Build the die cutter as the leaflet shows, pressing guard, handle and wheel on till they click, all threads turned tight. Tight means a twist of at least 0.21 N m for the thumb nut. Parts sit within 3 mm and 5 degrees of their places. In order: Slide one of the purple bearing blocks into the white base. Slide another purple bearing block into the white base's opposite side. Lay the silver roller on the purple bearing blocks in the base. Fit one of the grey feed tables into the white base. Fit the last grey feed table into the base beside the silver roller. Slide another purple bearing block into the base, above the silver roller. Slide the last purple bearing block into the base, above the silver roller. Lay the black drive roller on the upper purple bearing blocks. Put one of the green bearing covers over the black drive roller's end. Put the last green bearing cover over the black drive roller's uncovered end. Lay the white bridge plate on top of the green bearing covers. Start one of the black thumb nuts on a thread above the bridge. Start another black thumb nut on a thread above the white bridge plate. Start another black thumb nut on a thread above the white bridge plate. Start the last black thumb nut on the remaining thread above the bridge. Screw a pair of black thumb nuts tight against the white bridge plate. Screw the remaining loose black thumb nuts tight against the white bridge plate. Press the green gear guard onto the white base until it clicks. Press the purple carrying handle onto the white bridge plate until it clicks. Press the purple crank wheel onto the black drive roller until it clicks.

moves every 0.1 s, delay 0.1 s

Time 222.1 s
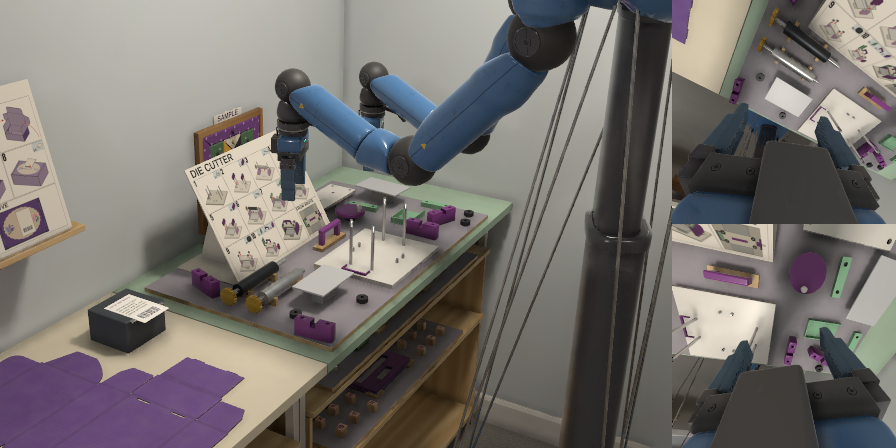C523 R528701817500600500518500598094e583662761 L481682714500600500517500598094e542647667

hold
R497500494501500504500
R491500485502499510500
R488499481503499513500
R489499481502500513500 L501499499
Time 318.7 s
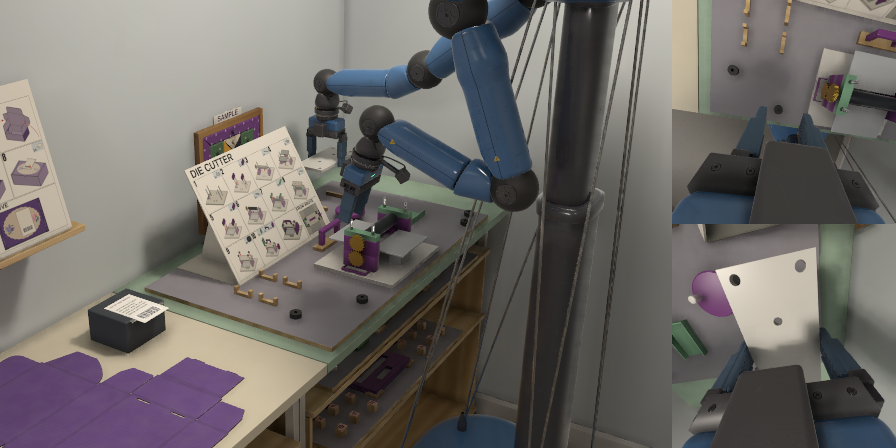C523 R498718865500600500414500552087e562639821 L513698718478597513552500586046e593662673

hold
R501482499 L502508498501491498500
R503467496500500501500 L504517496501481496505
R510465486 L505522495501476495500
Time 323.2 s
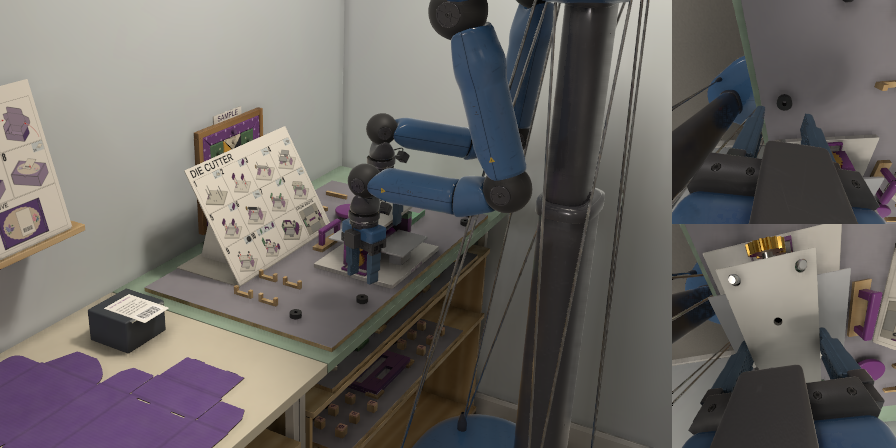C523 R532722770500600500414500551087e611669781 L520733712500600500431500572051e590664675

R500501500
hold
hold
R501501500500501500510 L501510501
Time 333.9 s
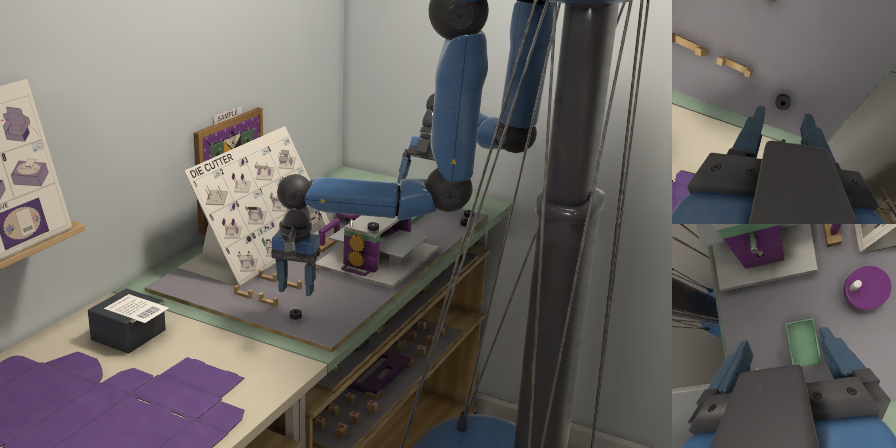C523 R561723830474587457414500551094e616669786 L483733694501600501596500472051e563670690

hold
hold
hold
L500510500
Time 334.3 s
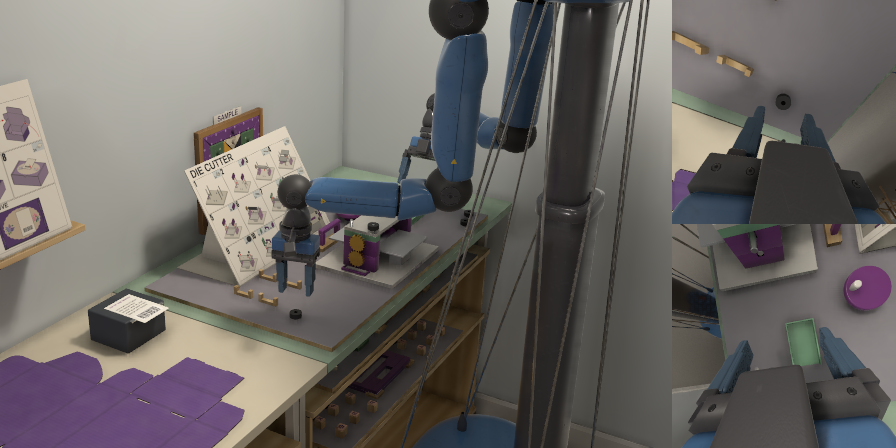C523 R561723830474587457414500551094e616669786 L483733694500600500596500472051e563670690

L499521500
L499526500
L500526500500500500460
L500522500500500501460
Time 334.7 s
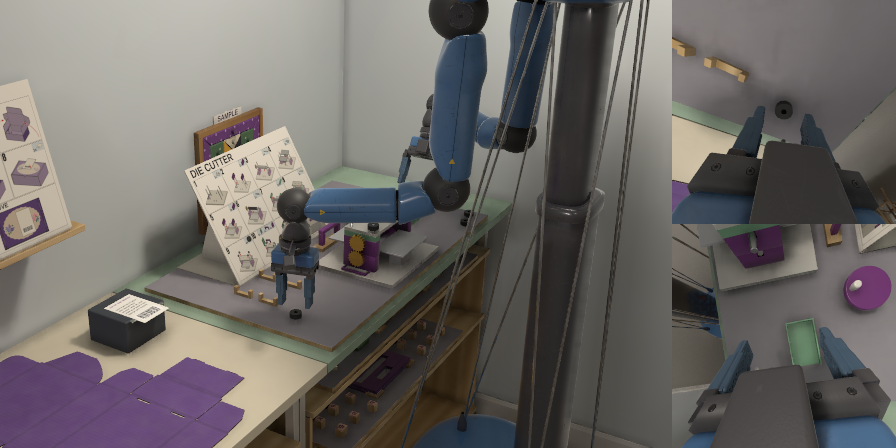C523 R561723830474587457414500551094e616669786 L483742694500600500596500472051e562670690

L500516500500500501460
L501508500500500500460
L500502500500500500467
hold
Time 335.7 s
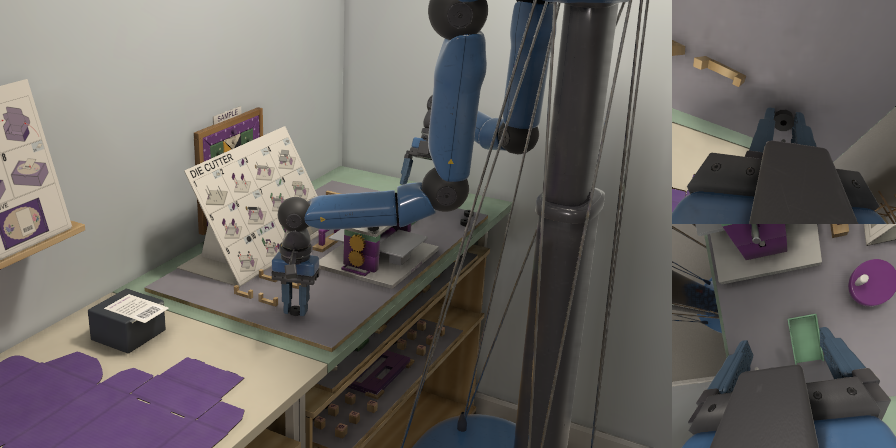C523 R564724830479591464413499550094e617670784 L483744694500600500597500477026e561670690

R539510495527493487460 L514466524502467498500
R542510495530492487500 L520467535502462498500
R542509496530491487460 L523468542502460498500
R536507497526492489500 L525470544501460498500
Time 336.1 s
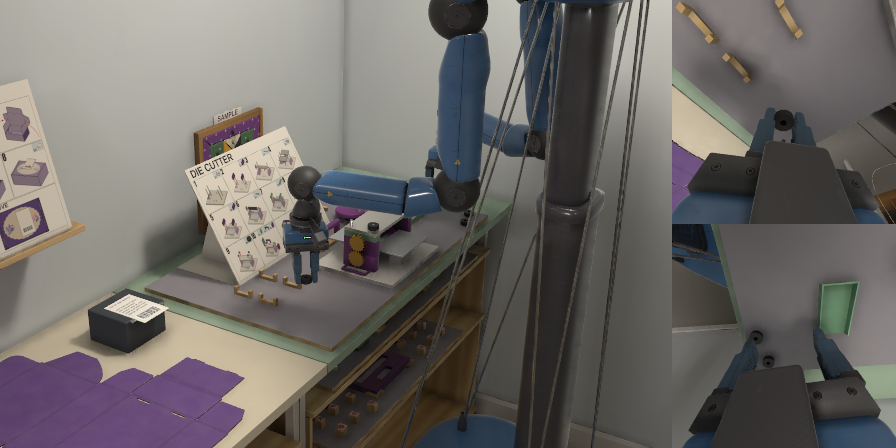C523 R581729828499600504408498539070e630667767 L490729706501600503596499526026e567669689

R528505498522494491500 L525473545501461498500
R522504498517495493500 L526476546501461497500
R517503499513495495500 L526477546501461497500
R510502500508497497500 L526479546501461498500
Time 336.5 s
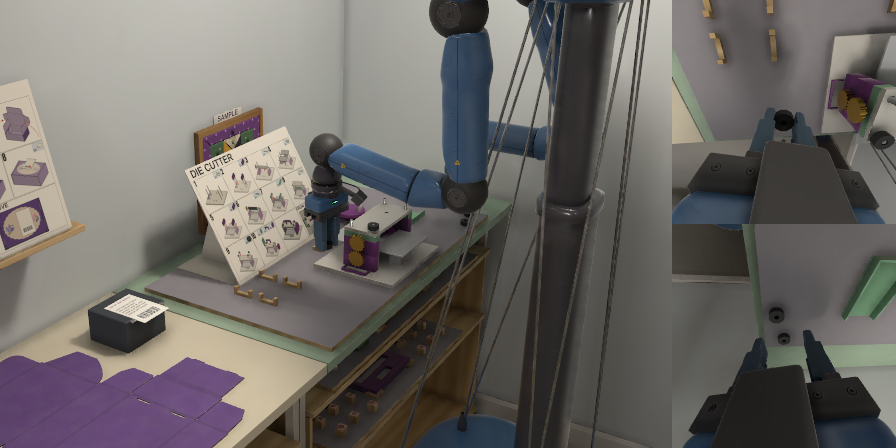C523 R593731827510593534404499529052e647661758 L501718726501600504564496576026e570669686

L526481547500461498500
L527484548500461498500
L527486548500461498500
L527488550500461498500
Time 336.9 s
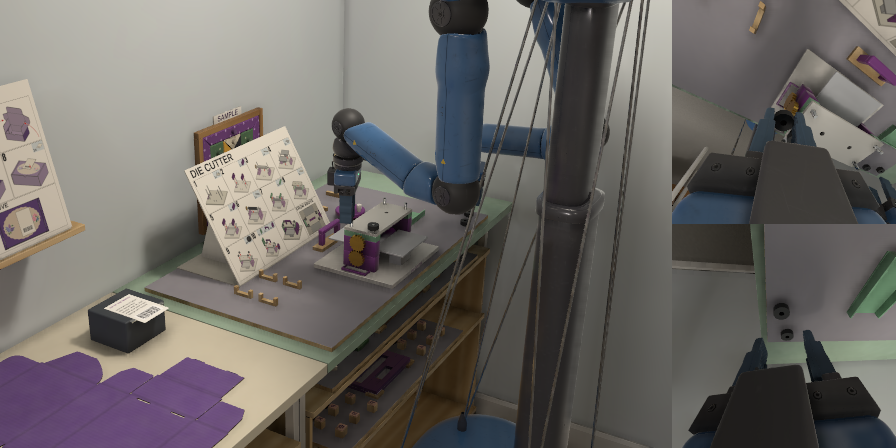C523 R595731827511591539404500527052e651660758 L513710746500600504510496599026e566669686

L528491552500460498500
L527494553500460498500
L527497554499460498500
L526501554499459499500
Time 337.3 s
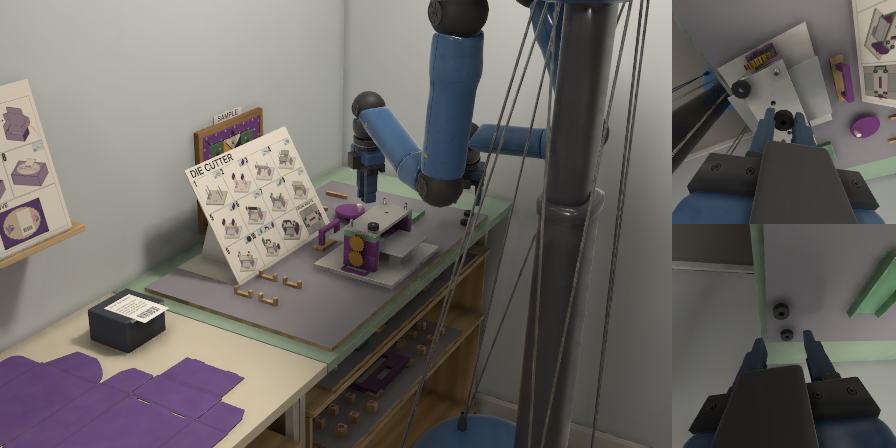C523 R595731827511591539404500528052e651660758 L525706768501600503452498588026e559669696

L524504552499459500500
L520506543499462499500
L515507532500467499500
R500500499 L509509519500476500500
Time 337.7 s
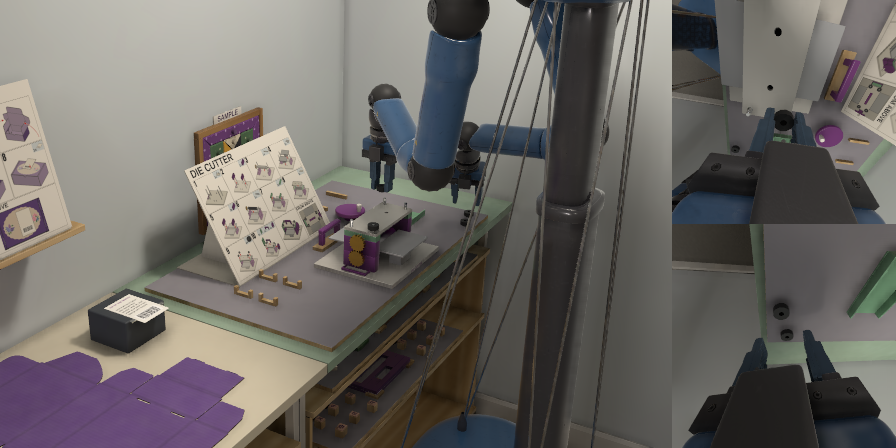C523 R595731827511592539404500528052e651660758 L535708788500600500411500546026e556667712

L504512509500486500500
L501510503500493500500
hold
hold
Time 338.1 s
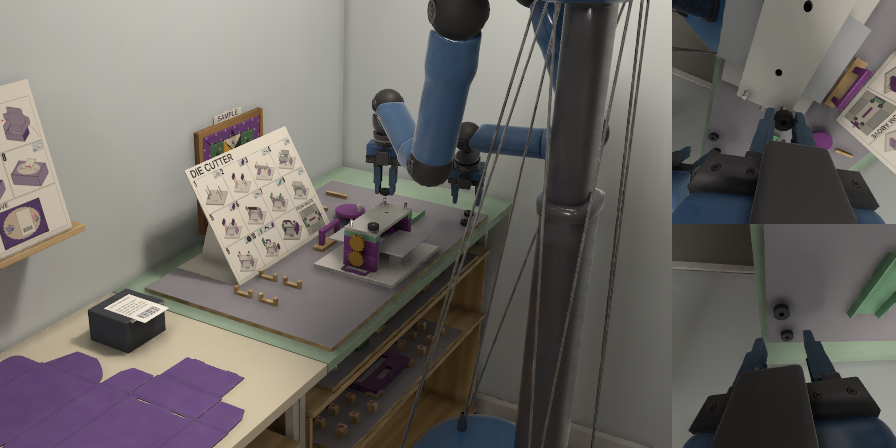C523 R595731827511592539404500528052e651660758 L536712792500600500404500527026e556666716

hold
L500501500
L500502501
L500503501
L500504500
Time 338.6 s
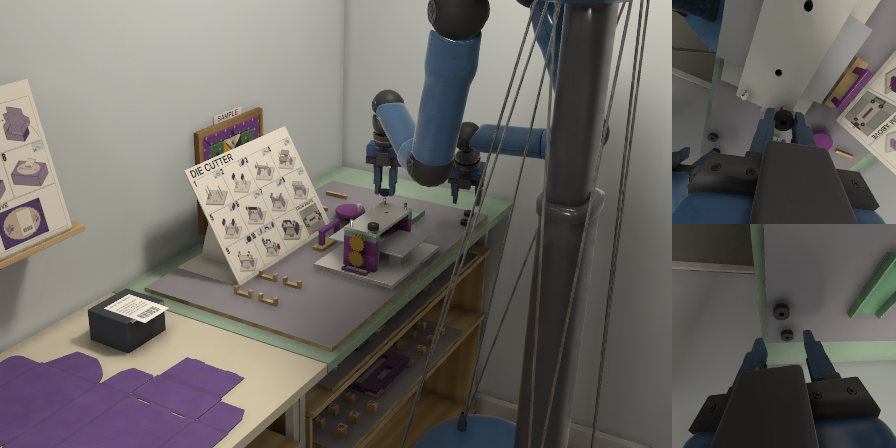C523 R595731827511592539404500528052e651660758 L536713792500600500404500528026e556666716

L500505500
L500506500
L500506500
L500505500
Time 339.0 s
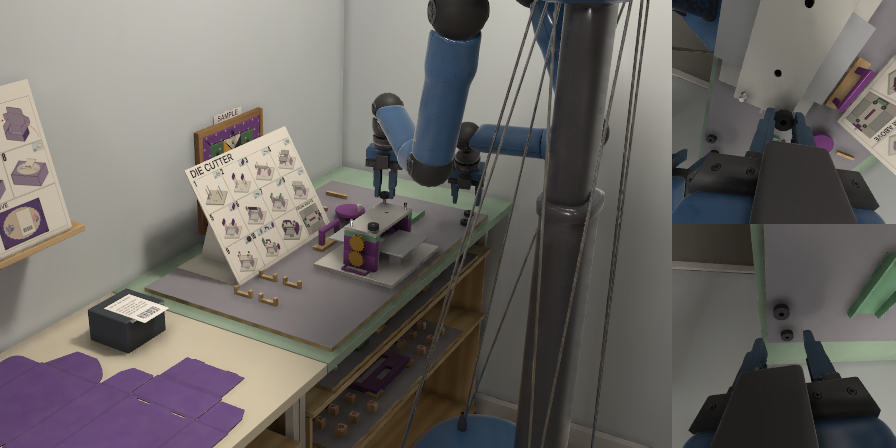C523 R595731827511592539404500528052e651660758 L536715793500600500404500528026e556666715

L500505500
L500505499
L500504500
L500502500
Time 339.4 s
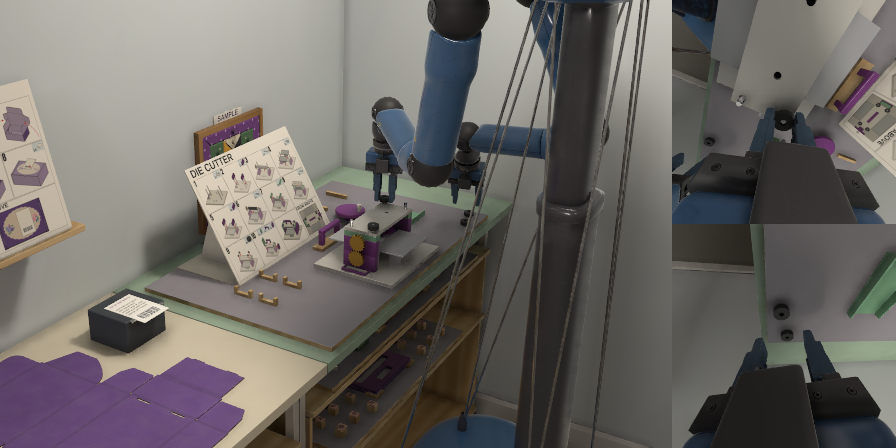C523 R595731827511592539404500528052e651660758 L536718792500600500404500528027e556666715

hold
hold
R500510500 L500502500500523500500
R499521500 L500502500500546500500
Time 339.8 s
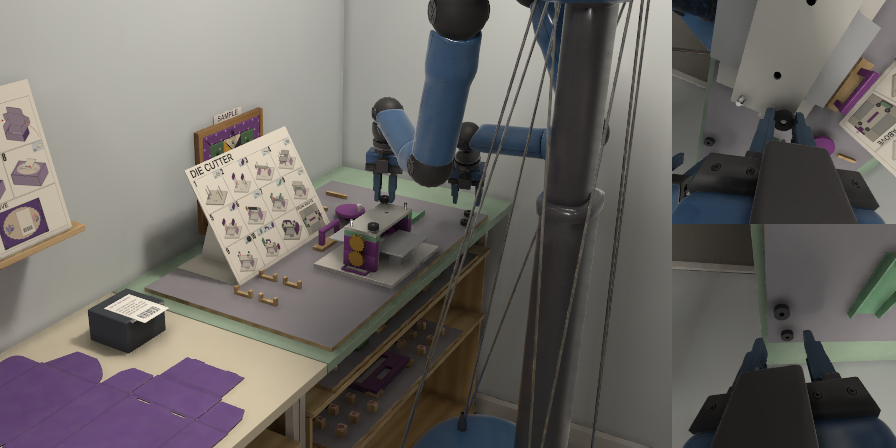C523 R595732826511592539404500528052e651660758 L536718792500600500405500532026e556666715

R499526500501500500500 L500502500500554500500
R499527500501500500460 L500502500500555500500
R500523500500500500460 L500502500500556500500
R500517500500500500460 L500502500500556500500
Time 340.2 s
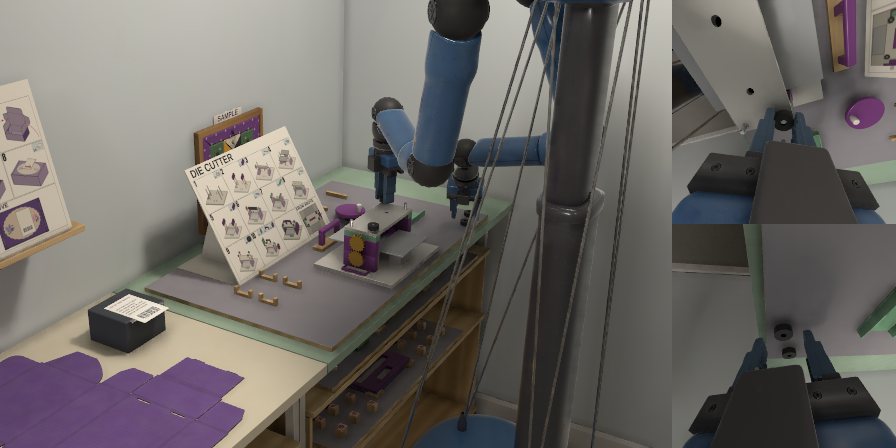C523 R594743826511591540404500528052e649661760 L536718792500600500458500591026e556666715

R500509500 L500502500500555500500
R500502500500500500460 L500502500500555500500
R500500500500500500468 L500502500500555500500
L500502500500555500500
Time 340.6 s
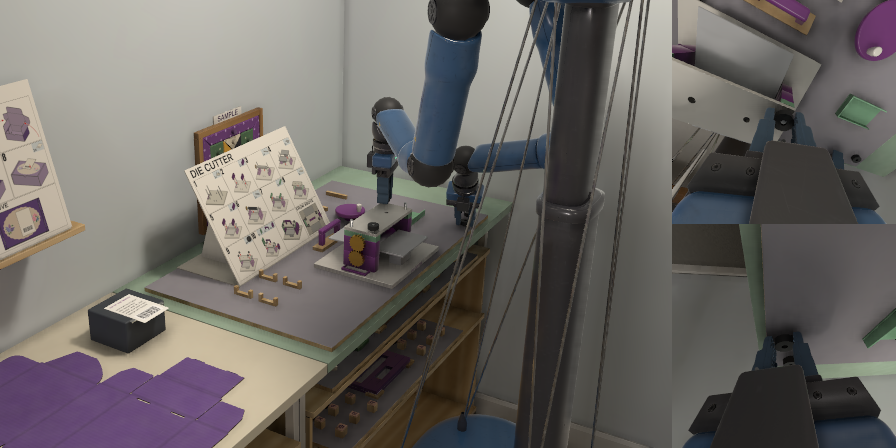C523 R595747826511591540404500528026e648662761 L536718792500600500539500592026e556666715

L500502500500555500500
L500502500500555500500
L500502500500555500500
L500502500500556500500
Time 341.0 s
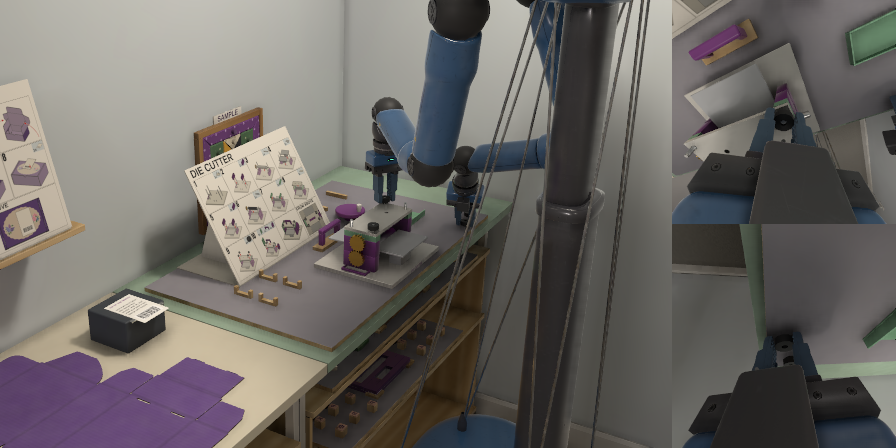C523 R595747826511591540404500528025e648662761 L536718793500600500594500533026e556666715

L500502500500556500500
L500502500500555500500
L500502500500555500500
L500502500500555500500
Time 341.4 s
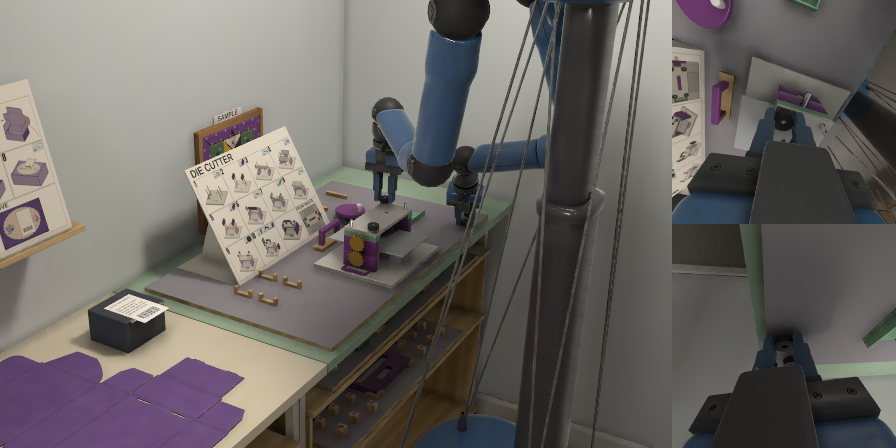C523 R595747826511591540404500528025e648662761 L536718793500600500588500452026e556666715

L500502500500555500500
L500502500500555500500
L500502500500555500500
L499502500500556500500
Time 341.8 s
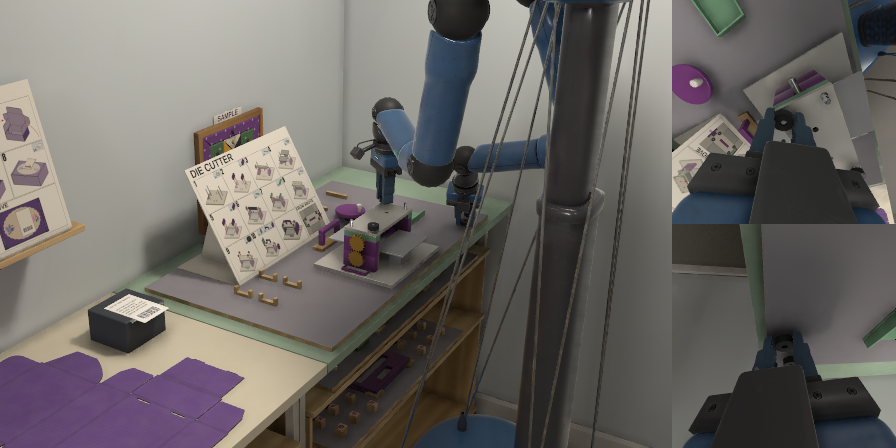C523 R595747826511591540404500528025e648662761 L536718792500600500523500403026e556666715

L499502500500556500500
L500502500500555500500
L500502500500555500500
L500502500500553500500
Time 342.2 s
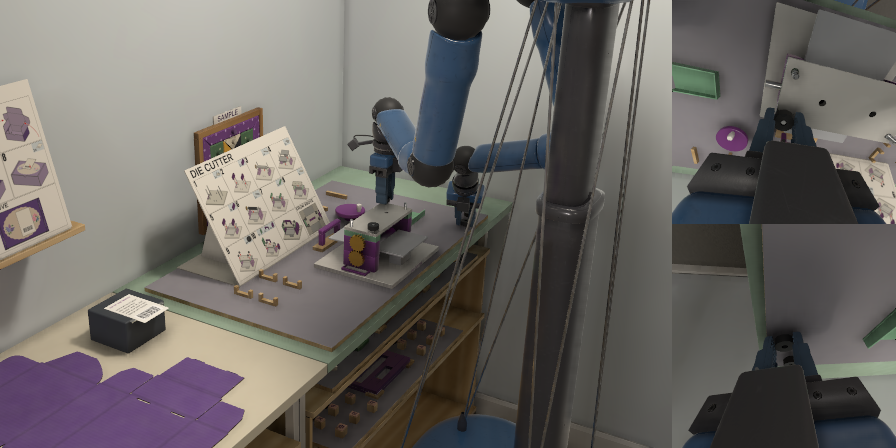C523 R595747826511591540404500528025e648662761 L536718792500600500443500418026e556666715

L500502500500539500500
L500502500500524500510
L500502500500513500507
hold
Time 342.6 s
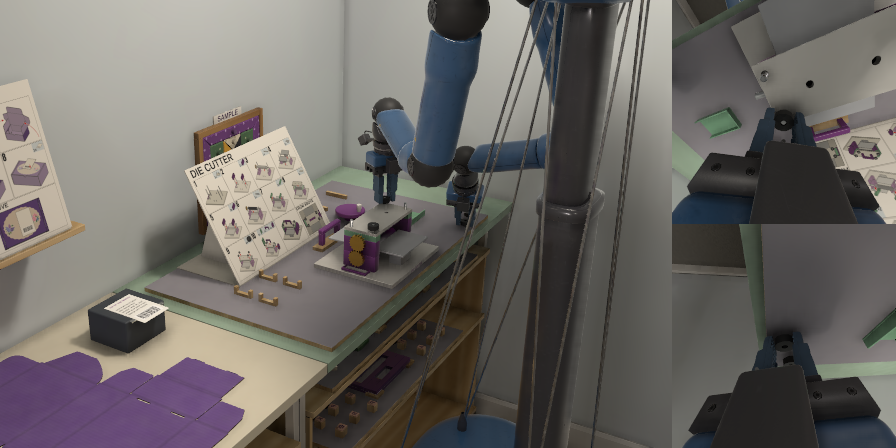C523 R595747826511591540404500528025e648662761 L536718792500600500410500456026e556666715

hold
hold
hold
hold
hold
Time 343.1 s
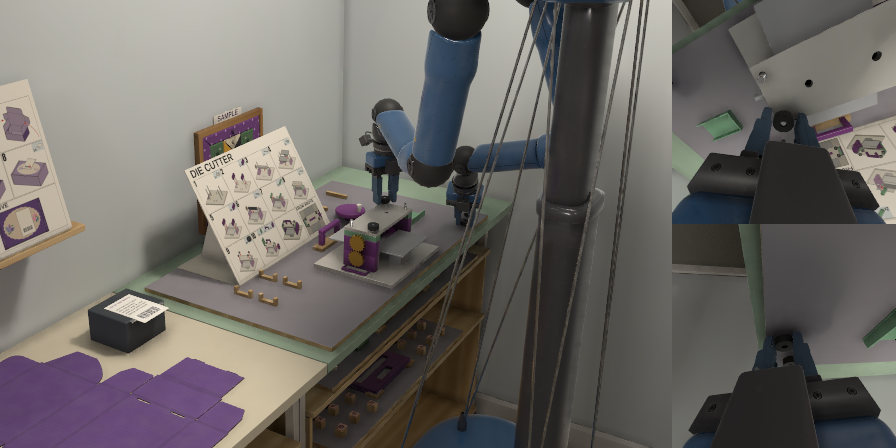C523 R595747826511591540404500528025e648662761 L536718792500600500409500458033e556666715

hold
R499485499499504502500 L500485500
R496470497498509505500 L499472499500497498500
R487462491497519510500 L493476495500484492500
R476460483495530515500 L486487488500470486500
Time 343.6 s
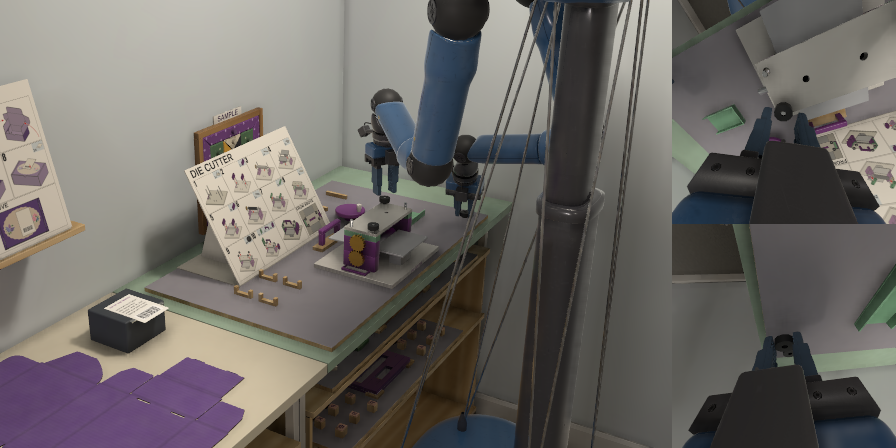C523 R593738825510593537408495538025e649661760 L536711792503600500412503453033e555666716

R466461477493535515500 L475493481500464484500
R459465473492535514500 L464496475500463484500
R456468469491536512500 L458499471499463483500
R455471467490537510500 L455501470499463483500
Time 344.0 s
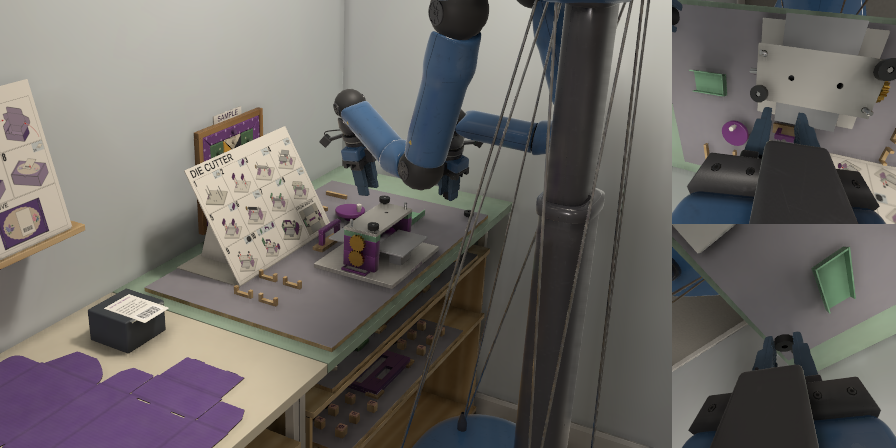C523 R578722815504597524441483579025e649663767 L523708783525596508452520414033e550666712

R454474465489537509500 L454503470498463484500
R454477464488538507500 L453504470498464484500
R454480462487539505500 L452505470498464483500
R453483460487539503500 L452505471498463483500
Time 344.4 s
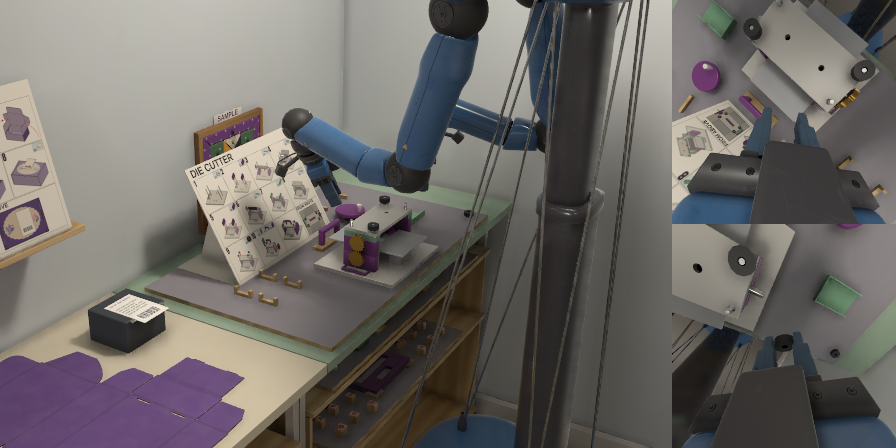C523 R558711800501600506496494600025e636668778 L502709770540588525512523403033e543666706

R453487459487538501500 L451506471499463484500
R454491457487537499500 L451506472500465484500
R454495456487537496500 L457505475500468485500
R455498455486536494500 L463504479500473487500
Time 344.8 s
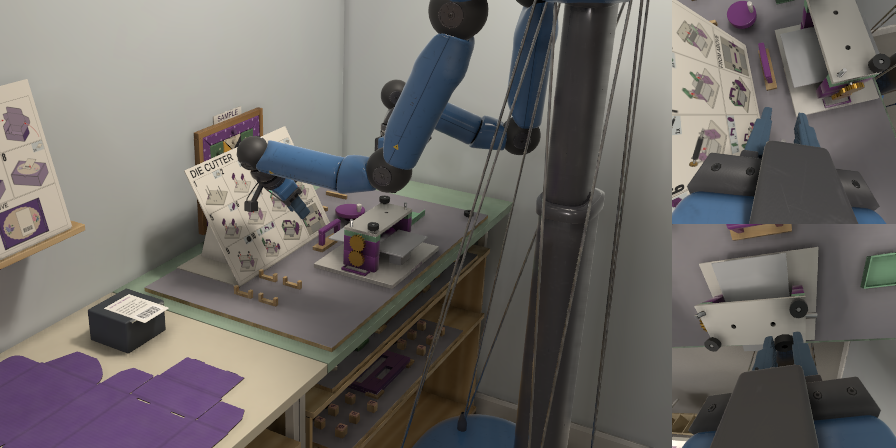C523 R538705781499599488551511586025e617670782 L481712757542577548565511425033e532664702

R457501455486536491500 L471503483500479490500
R459504456487535487500 L479502488500485493500
R467506464489531485500 L488501494500492496500
R477508474492525485500 L497500498500497499500
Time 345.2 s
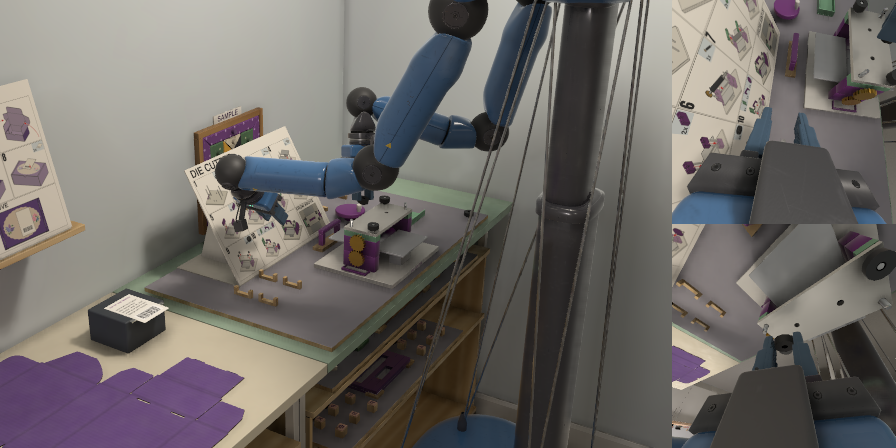C523 R519706762504595469588512545025e598667782 L469713750537571560585500447033e525661698

R487511484495517489500
R495512492497509493500
R499508498498504497500
hold
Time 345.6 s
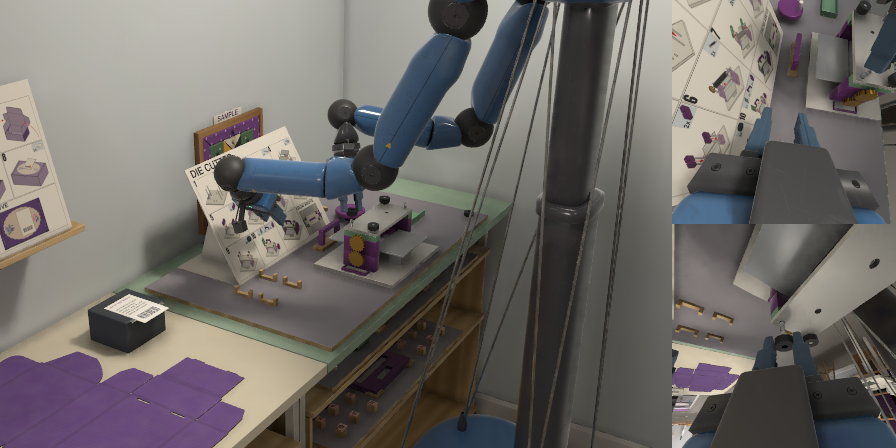C523 R514711756510591461597500525025e588665782 L469713750536571561586500449033e525661698

R500500500 L500500500
hold
hold
hold
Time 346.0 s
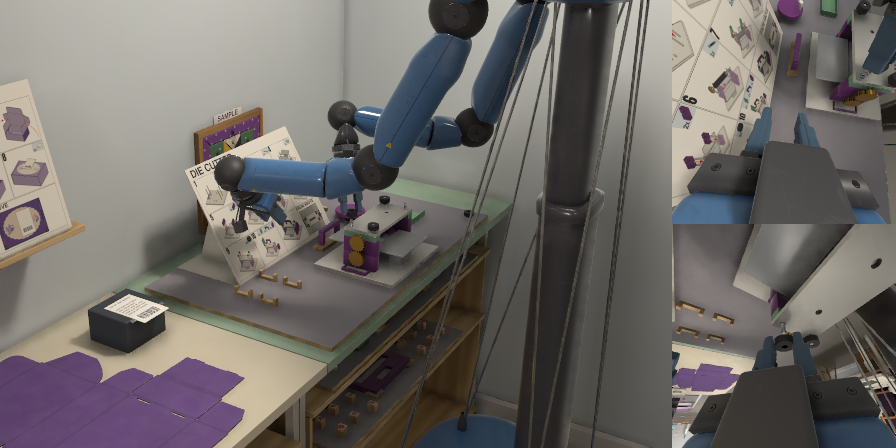C523 R514711756510591460597500524025e588665782 L469713750536571561586500448033e525661698

R500501500
R500502500
R500503500
R500505500
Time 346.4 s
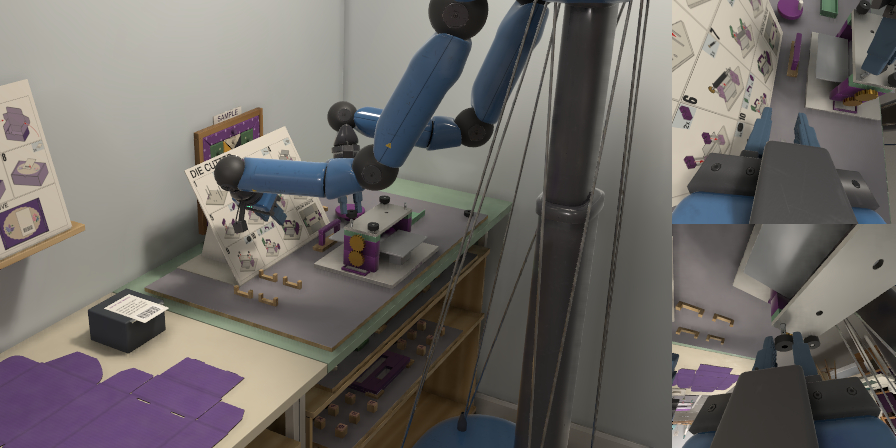C523 R514712756510591460597500524025e588665782 L469713750536571561586500448033e525661698

R501506500
R501505500501500500500
R500505500
R500505500
